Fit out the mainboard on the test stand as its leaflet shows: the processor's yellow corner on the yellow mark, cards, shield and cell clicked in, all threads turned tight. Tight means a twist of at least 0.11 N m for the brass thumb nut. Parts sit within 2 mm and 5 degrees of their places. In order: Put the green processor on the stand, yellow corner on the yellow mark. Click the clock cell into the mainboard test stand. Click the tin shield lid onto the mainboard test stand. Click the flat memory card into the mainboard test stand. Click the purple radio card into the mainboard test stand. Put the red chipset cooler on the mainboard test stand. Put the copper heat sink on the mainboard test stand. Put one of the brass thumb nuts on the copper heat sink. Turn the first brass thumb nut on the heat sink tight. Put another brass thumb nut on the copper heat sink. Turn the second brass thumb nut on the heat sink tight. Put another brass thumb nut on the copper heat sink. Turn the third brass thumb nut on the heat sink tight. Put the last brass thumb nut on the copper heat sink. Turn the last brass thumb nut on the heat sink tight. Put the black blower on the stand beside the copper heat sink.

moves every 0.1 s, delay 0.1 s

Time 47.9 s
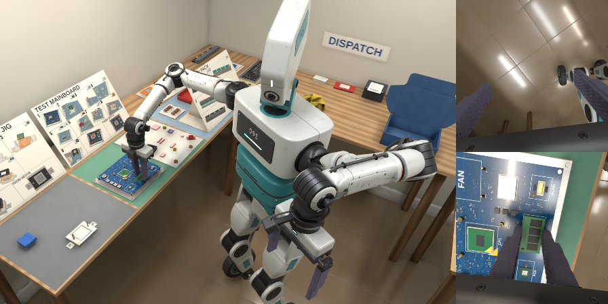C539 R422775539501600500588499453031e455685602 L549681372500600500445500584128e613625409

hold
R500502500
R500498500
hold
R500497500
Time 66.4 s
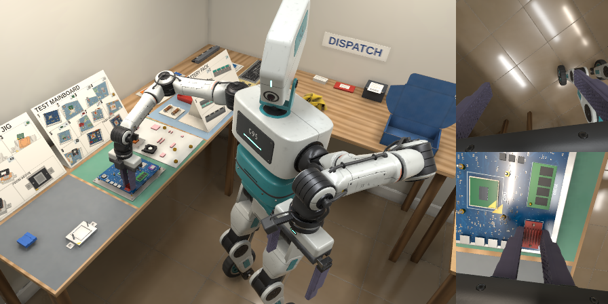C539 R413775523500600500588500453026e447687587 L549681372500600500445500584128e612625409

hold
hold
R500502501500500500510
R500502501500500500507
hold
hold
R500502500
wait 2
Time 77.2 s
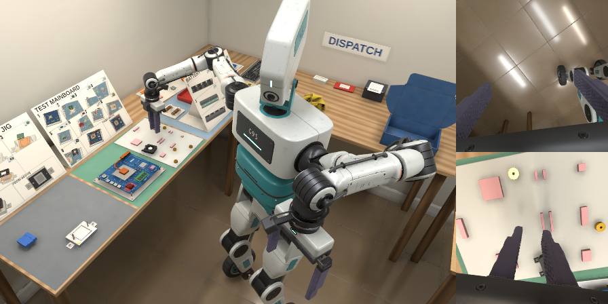C539 R427766617500600500578500437030e499678633 L548681372500600500445500584128e612625409

R512508542501477500500e516503505
R509515534501481500500
R505516520501489500500
R502513507
R500507500
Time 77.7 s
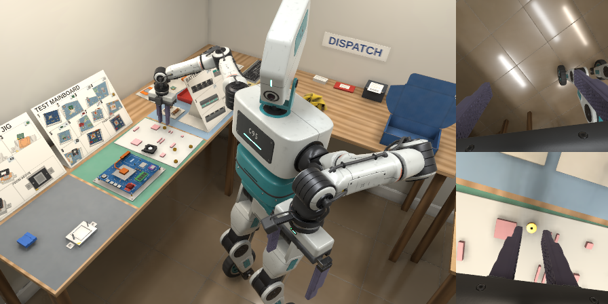C539 R433772635500600500594500465030e503679634 L548681372500600500445500584128e613625409

R500502499500500500500
hold
R500500500
R500501500
R499506500
R499511501
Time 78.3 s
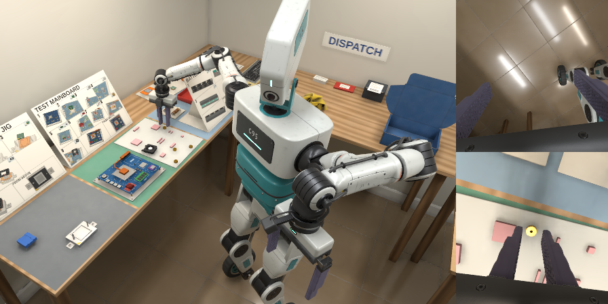C539 R433774635500600500594500465030e503679634 L549681372500600500445500584128e613625409

R500511501
R500509500
R500505500
hold
R500500500
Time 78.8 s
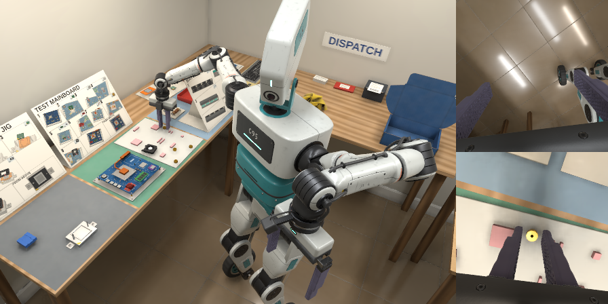C539 R433778635500600500594500465030e501679633 L548681372500600500445500584128e613625409

R500500500500500500470
hold
hold
hold
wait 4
R500489500
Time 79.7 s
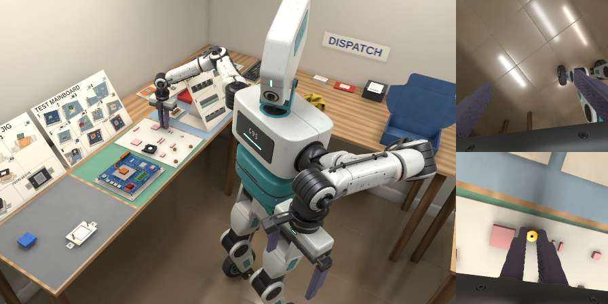C539 R433778635500600500594500465016e501679633 L548681372500600500445500584128e613625409

R500477498500498500500e508499502
R498471487500491500500e505499501
R494471475500483499500e500499500
R491482461500473499500
R489495450500466500500
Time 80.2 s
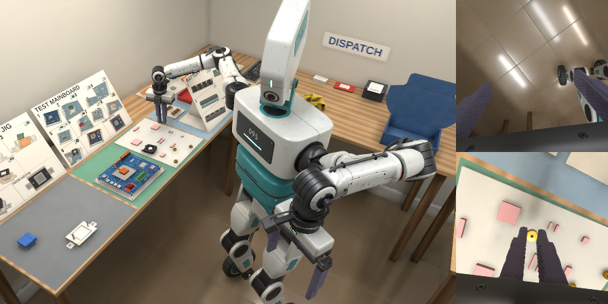C539 R430765625500600500600500491016e502678634 L549681372500600500445500584128e613625409

R488501447500463500500
R488500446499462500500
R488500446499462500500
R488500446500463500500
R488500446500463500500
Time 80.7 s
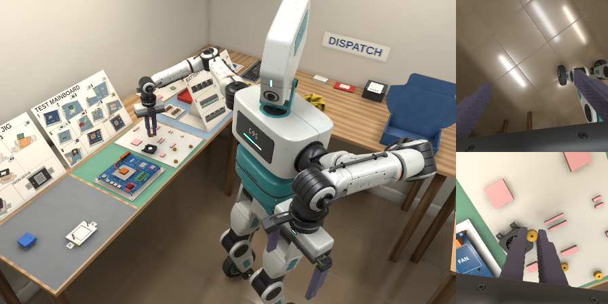C539 R422766595500600500581500559016e486679628 L548681372500600500445500584128e613625409

R489500447499463500500
R488500447499463500500
R488500446500463501500
R488500446500463501500
R488500447500462500500
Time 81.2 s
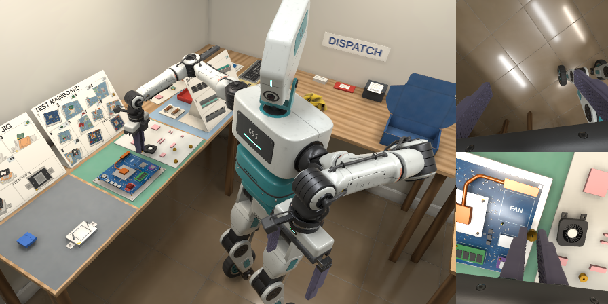C539 R414766565499600500521500598016e467682616 L548681372500600500445500584128e613625409

R488500447500462500500e469501466
R488500447499463501500
R488499447499463501500
R490502451500466501500
R493507469500478501500
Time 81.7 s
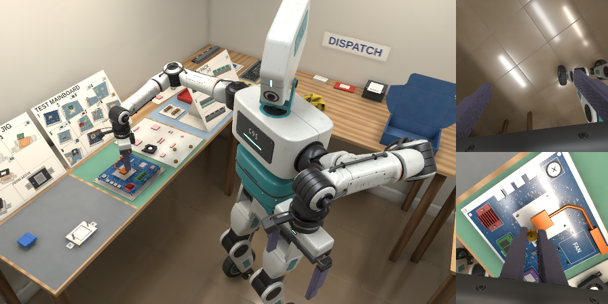C539 R406766537500600500453500588016e451683595 L548681372500600500445500584128e613625409

R497511488499491501500
R499509498499498500500
hold
hold
hold
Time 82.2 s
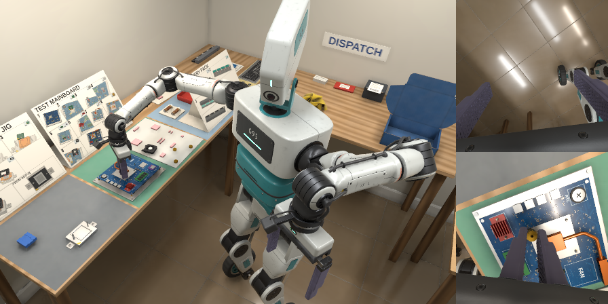C539 R405769533499600499446500584016e450685592 L548681372500600500445500584128e613625409

R500501500
R500502500
R501503500
R501504500
R500504500
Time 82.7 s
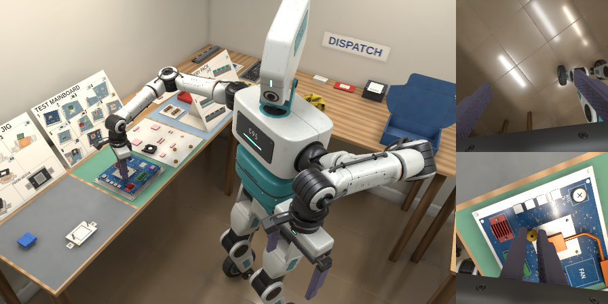C539 R406770533499600499446500584016e450685592 L548681372500600500445500584128e613625409

R500503500
hold
R500501500
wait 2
R500501500500524500500
R500501500501548499500
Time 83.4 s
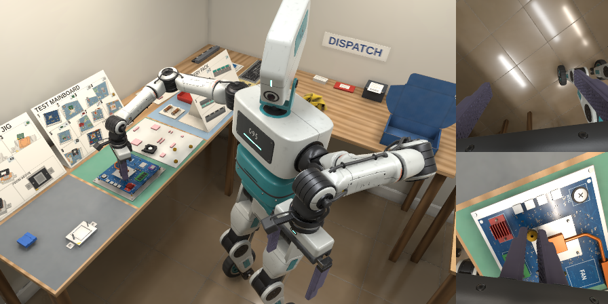C539 R406771534499600499459500591016e450685592 L549681372500600500445500584128e613625409

R500501500501555499500e499497498
R500501500500556500500
R500501500500557500500
R500501500500556500500
R500501500500556500500
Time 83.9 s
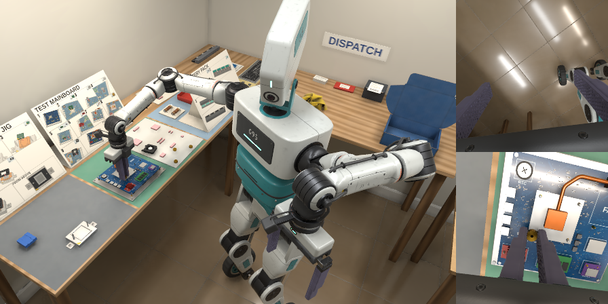C539 R406771534500600500560500580016e449685592 L549681372500600500445500584128e612625409

R500501500500556500500
R500501500500556500500
R500501500500556500500e500498500
R500501500500557500500
R500501500500557500500
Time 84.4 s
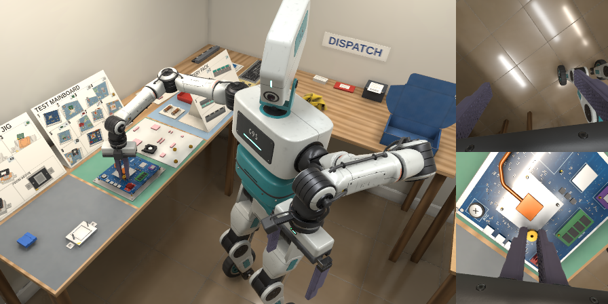C539 R406771534500600500599500485016e449685592 L549681372500600500445500584128e612625409

R500501500500556500500
R500501500500556500500
R500500500500556500500
R500500500500556500500e499498499
R500500500501556500500
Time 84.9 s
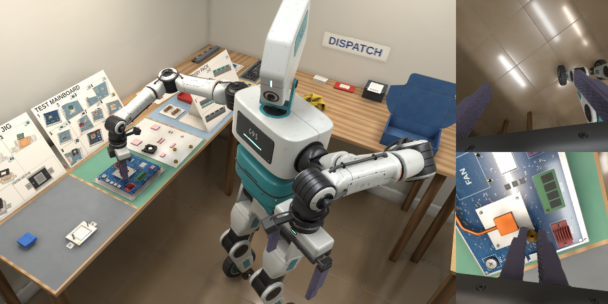C539 R406771534500600500534500406016e450686592 L548681372500600500445500584128e612625409

R500500500501556500500
R500500500500556500500
R500500500500556500500
R500500500501557500500
R500500500501557500500e499498498
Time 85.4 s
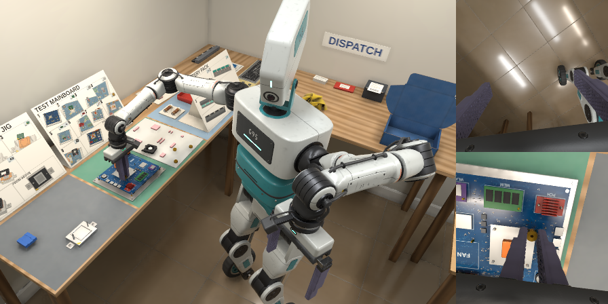C539 R406771534500600500433500426016e450686592 L548681372500600500445500584128e612625409

R500500500501556500500
R500500500500556500500
R500500500500556500500
R500500500500552500510
R500500500500533500507
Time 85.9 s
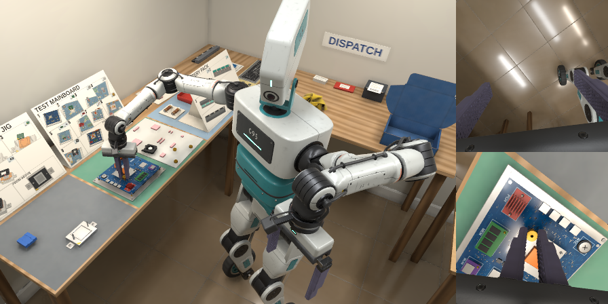C539 R406771533500600500402500521016e450687592 L548681372500600500445500584128e613625409

hold
hold
R500500500500496500500
R500500500500477500500
R500499500500456500500e499495499
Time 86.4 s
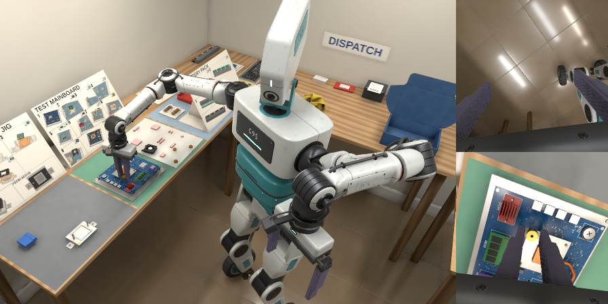C539 R406771534500600500401500516023e450687592 L548681372500600500445500584128e613625409

R500499500500446500500
R500500500500444500500
R500501501500445500500
R500500500500445500500
R500500500500445500500
